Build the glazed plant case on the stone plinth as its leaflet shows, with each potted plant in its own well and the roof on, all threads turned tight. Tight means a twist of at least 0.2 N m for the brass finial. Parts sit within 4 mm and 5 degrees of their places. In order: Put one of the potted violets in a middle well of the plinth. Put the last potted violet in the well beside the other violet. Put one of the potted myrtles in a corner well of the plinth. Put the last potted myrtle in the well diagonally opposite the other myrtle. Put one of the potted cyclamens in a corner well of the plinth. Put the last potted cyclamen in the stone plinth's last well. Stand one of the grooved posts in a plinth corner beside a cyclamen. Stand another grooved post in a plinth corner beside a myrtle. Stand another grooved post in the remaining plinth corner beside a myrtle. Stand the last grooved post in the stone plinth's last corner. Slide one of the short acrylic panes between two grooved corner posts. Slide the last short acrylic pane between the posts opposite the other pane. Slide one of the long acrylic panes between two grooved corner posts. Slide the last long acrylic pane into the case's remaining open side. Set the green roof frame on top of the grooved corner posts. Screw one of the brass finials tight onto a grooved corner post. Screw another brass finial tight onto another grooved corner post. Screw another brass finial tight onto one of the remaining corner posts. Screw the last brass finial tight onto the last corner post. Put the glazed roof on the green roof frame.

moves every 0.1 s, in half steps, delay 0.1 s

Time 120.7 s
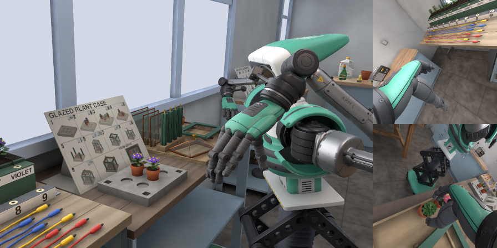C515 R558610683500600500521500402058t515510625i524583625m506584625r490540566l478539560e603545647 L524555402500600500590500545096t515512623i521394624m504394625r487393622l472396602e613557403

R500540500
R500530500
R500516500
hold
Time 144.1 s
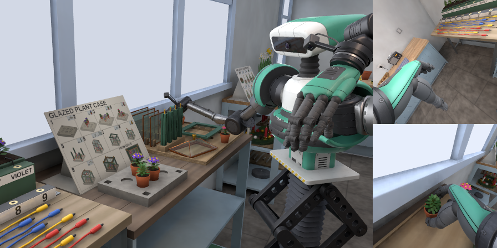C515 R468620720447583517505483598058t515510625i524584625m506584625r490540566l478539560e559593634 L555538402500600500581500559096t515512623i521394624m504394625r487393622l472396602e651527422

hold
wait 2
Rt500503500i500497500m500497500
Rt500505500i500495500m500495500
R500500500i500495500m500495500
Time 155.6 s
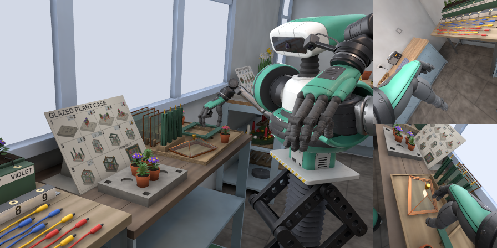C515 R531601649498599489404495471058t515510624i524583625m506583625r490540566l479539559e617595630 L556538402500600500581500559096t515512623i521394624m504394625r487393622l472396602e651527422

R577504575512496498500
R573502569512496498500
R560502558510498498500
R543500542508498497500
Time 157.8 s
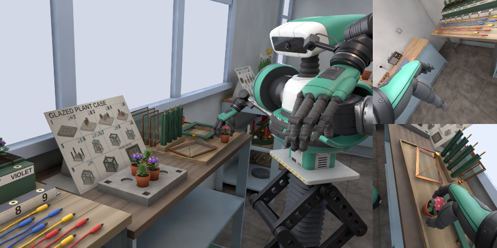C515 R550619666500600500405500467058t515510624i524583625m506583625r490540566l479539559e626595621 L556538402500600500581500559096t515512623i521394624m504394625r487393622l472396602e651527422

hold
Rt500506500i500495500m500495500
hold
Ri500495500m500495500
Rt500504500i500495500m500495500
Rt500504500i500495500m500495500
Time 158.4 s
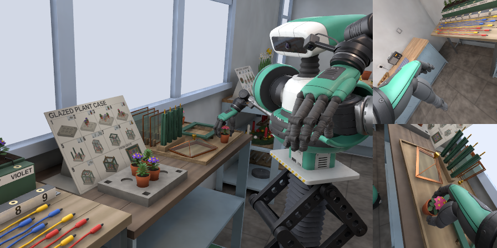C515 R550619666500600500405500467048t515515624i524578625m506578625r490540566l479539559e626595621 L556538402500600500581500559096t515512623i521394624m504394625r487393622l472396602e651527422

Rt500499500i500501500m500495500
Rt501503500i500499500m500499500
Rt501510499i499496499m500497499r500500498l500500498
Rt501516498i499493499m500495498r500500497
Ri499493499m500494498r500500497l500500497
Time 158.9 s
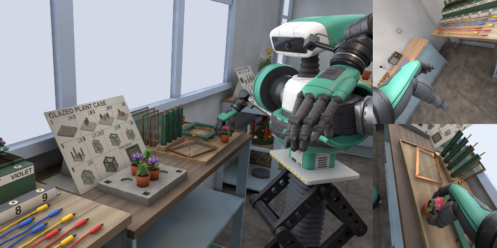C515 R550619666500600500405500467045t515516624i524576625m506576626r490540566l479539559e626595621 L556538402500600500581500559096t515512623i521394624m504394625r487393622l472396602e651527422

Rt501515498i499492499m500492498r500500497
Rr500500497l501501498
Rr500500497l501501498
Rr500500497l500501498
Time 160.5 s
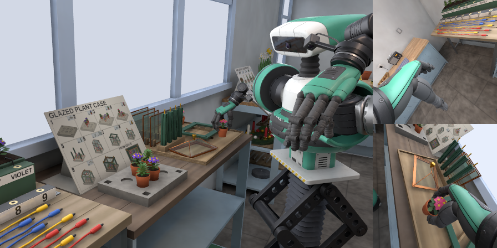C515 R545609661500600500405500467043t514517624i524576625m506575625r490542556l478541551e622597623 L556538402500600500581500559096t515512623i521394624m504394625r487393622l472396602e651527422

R430454419
R429454416
R429454416
R429456416
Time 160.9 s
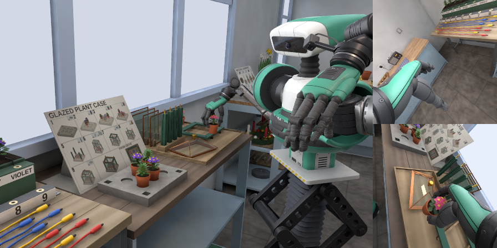C515 R530600644501600500405500467043t514517624i524576625m506575625r490542556l478541551e616597628 L555538402500600500581500559096t515512623i521394624m504394625r487393622l472396602e651527422

R427460415
R426464413
R426468413
R426472413
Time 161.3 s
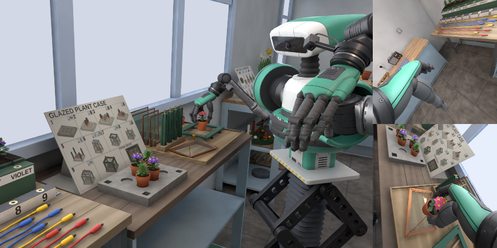C515 R515592627501600500406501467043t514517624i524576625m506575625r490542556l478541551e605595637 L555538402500600500581500559096t515512623i521394624m504394625r487393622l472396602e651527422

R424478412t502515498i500492499r500501499
R422484411
R422488411e406452534
R423488409e404444532
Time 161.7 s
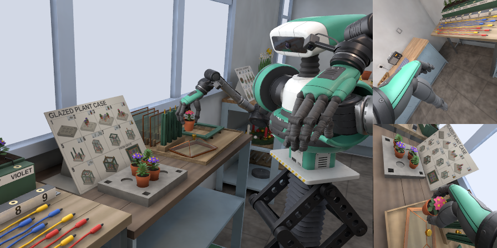C515 R500588610501600500406501467043t514517624i524575625m506575625r490543556l478541551e588587647 L556538402500600500581500559096t515512623i521394624m504394625r487393622l472396602e651527422

R423488409e401420530
R430490419e411410526
R443492435
R451494447e438446498
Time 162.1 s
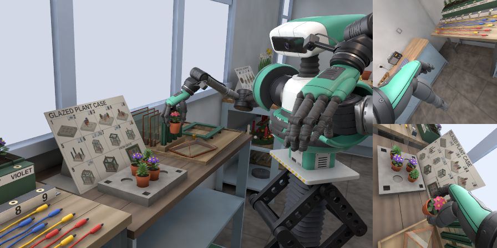C515 R486587592501600500406501467043t514517624i525575625m506575625r490543556l478541551e568571654 L555538402500600500581500559096t515512623i521394624m504394625r487393622l472396602e651527422

R450492449497502503500e432508470
R440490432e410558434
R433490411
R435486397
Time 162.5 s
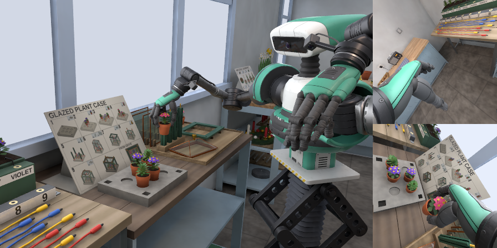C515 R475585580501600499405500467043t514517624i525575625m506575625r490543556l478541551e553569648 L556538402500600500581500559096t515512623i521394624m504394625r487393622l472396602e651527422

R441484393
R446484391
R448488392
R449492394t503515498
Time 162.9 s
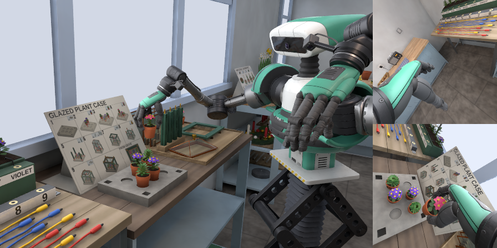C515 R463583559501600499406501467043t514517624i525575625m506575625r490543556l478541551e534575629 L555538402500600500581500559096t515512623i521394624m504394625r487393622l472396602e651527422

R450504397
R453526405
R457550415
R466576430
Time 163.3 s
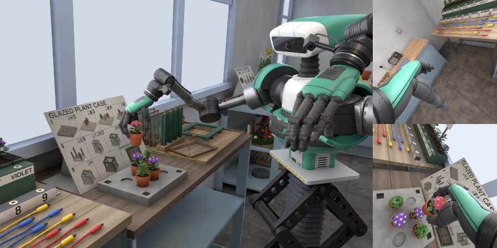C515 R453585539501600500406501467043t516517624i525576625m506575625r490543556l478541551e523574610 L555538402500600500581500559096t515512623i521394624m504394625r487393622l472396602e651527422

R473592445
R482600464
R489590480
R497570492
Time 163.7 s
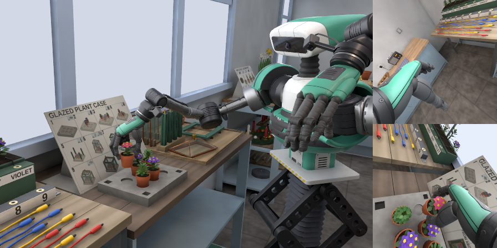C515 R448603529501600500406500467043t516517624i525576625m506575625r490543556l478541551e523579601 L555538402500600500581500559096t515512623i521394624m504394625r487393622l472396602e651527422

R501546498t500515498i498492499
R502524501
hold
hold
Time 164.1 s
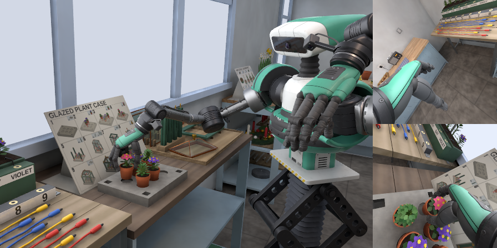C515 R448611528500600499406500467043t515517625i524576626m506575625r490543556l478541551e525583600 L555538402500600500581500559096t515512623i521394624m504394625r487393622l472396602e651527422

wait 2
R501500498
R502502494
R506504492
R506506492
R505506493
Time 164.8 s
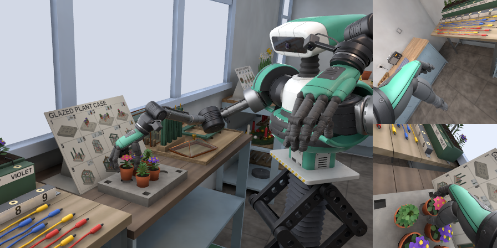C515 R449612527500600499406500467043t515517625i524576626m506575625r490543556l478541551e525583600 L555538402500600500581500559096t515512623i521394624m504394625r487393622l472396602e651527422

R502508496
R501510498
R500512500
R500510500
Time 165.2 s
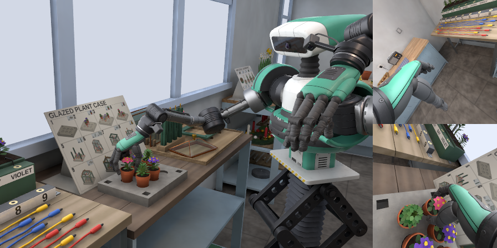C515 R449614526500600499406500467043t515517625i524576626m506575625r490543556l478541551e526584599 L555538402500600500581500559096t515512623i521394624m504394625r487393622l472396602e651527422

hold
hold
R502498501t501512498i500494499m500495499
Rt500505500i500498500m500498500
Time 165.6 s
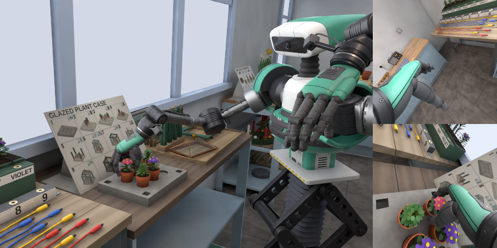C515 R449615526500600499406500467043t515517625i524576626m506575625r490543556l478541551e526584599 L556538402500600500581500559096t515512623i521394624m504394625r487393622l472396602e651527422

R500498500t500499500i500501500m500501500
Rt500499500
Rt500498500i499502500m500502500
Rt500498500i500502500m500502500
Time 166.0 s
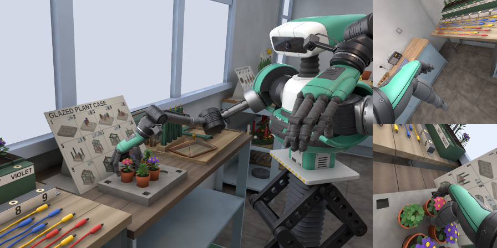C515 R449615526500600499406500467048t514515625i524577626m506577625r490543556l478541551e526584599 L555538402500600500581500559096t515512623i521394624m504394625r487393622l472396602e651527422

Rt500496500i500505500m500505500r500499501l500500501
Rt500496500i500505500m500506500r500498504
Rl501498505
Rt501499500r500499507l500499503
R500488500l501498504e494490504
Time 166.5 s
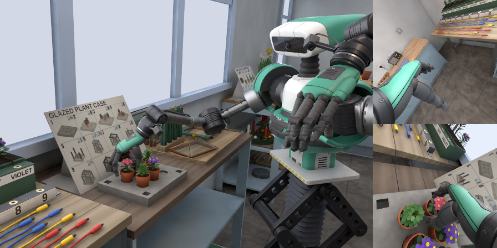C515 R449614526500600499406500467057t514511625i524583626m506583625r490541559l478541553e526584599 L555538402500600500581500559096t515512623i521394624m504394625r487393622l472396602e651527422

R500468500r500500504l501498503
R499442502r500500502l501499503
R501424503r500500502
R502420516500502500500
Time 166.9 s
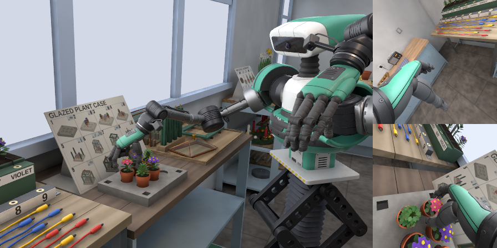C515 R449609526500600499406500467058t515510625i524583626m506583625r490541565l479538558e524582600 L555538402500600500581500559096t515512623i521394624m504394625r487393622l472396602e651527422

R505432535499506502500l500500501
R510452560499512502500
R511466587500516504500
R514474606500520504500
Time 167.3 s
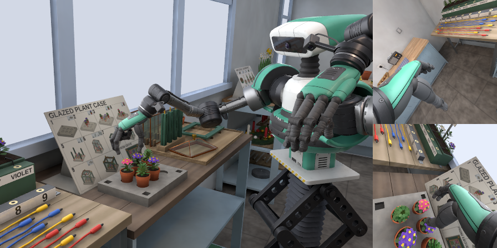C515 R450595533499600499404498471058t515510625i524583626m506583625r490541566l479539559e523578604 L555538402500600500581500559096t515512623i521394624m504394625r487393622l472396602e651527422

R514474612500520506500
R515476615498522506500
R515476615498522504500e540488582
R517476615498522504500
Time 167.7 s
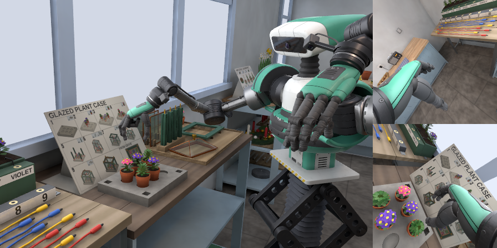C515 R453590554494600498401494485058t515510625i524583626m506583625r490541566l479539559e530579619 L555538402500600500581500559096t515512623i521394624m504394625r487393622l472396602e651527422

R515474615500520504500
R515476615498520504500
R515476615498520504500
R516476613498522506500
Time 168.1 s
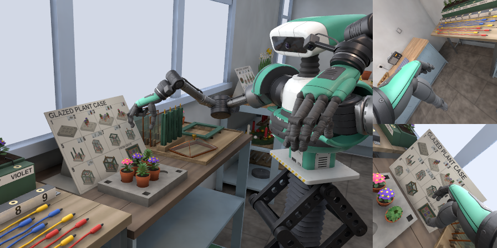C515 R456585577490600498400490499058t515510625i524583626m506583625r490541566l479539559e539575635 L555538402500600500581500559096t515512623i521394624m504394625r487393622l472396602e651527422

R516474613500522506500
R516474613500522504500
R513474614500520504500e564440559
R515478610498520506500e570432555
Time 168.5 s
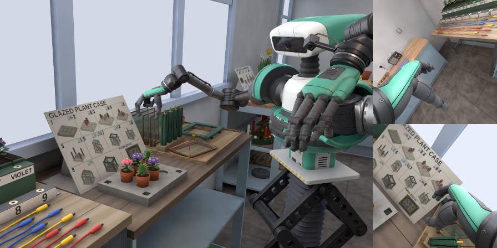C515 R459581600486599499402486514058t515510625i524583626m506583625r490541566l479539559e551568648 L555538402500600500581500559096t515512623i521394624m504394625r487393622l472396602e651527422

R513480603500520506500e561466536
R514484601500518504500e547516513
R514492608498520504500
R515500615498522506500
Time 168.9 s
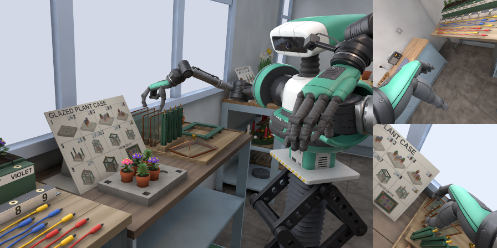C515 R461576622482598500405483527058t515510625i524583626m506583625r490541566l479539559e563562655 L556538402500600500581500559096t515512623i521394624m504394625r487393622l472396602e651527422

R515508619500522506500
R515512619500522504500
R516516617500522504500
R517520615500522504500
